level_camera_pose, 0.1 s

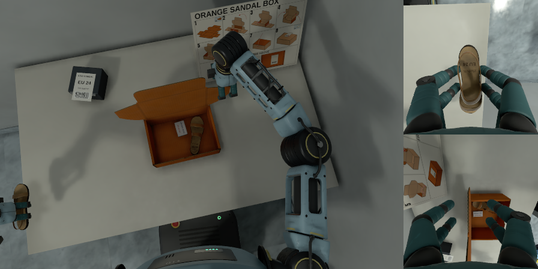R 67 854 356, 0 100 0, 23 0 -97, 56, tips 19 -36 131, 19 36 132, -19 37 131, -19 -36 131. L -618 1001 -45, 0 100 0, -98 0 -18, 29, tips 19 21 130, 19 -25 131, -19 -26 131, -19 26 130. Base. Camera 1118, 0 98 22, 100 0 0
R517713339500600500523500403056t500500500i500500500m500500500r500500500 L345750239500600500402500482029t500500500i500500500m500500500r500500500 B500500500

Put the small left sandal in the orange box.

L351750241500600500402500482014t500491497i500515496m500515496r500485496
